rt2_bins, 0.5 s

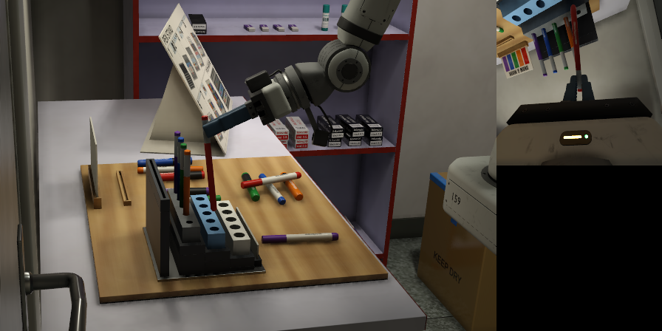R 598 -64 238, 88 -12 -45, 22 96 18, 9. Base. Camera 865 1089 630, -26 -90 -36, -97 26 4

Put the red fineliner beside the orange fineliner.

0 148 147 125 91 112 164 255 128 128 128
